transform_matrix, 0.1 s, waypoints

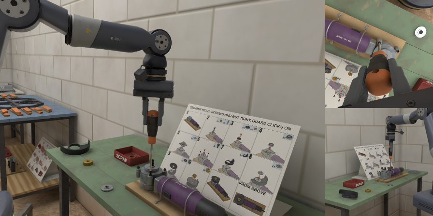R 554 57 247, 1 0 -100, -90 43 -1, 31. Camera 348 -617 411, 32 93 -17, 95 -32 6
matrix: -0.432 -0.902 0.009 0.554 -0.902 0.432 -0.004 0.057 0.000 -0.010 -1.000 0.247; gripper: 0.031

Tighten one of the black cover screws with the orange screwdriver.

matrix: -0.854 -0.521 0.009 0.554 -0.521 0.854 -0.006 0.056 -0.005 -0.010 -1.000 0.245; gripper: 0.000
